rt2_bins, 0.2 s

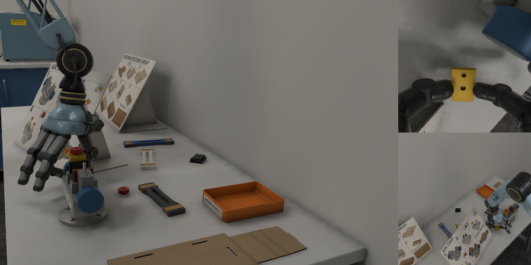R 620 171 37, -11 -12 -99, -61 -77 16, 24, tips 0 -26 158, 30 96 176, 0 21 160, -30 95 177. Base. Camera 883 -764 399, 6 96 -26, 100 -6 2

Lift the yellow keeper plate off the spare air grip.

0 128 128 112 127 129 132 239 128 128 128 128 128 128 128 128 128 128 128 128 128 128 128
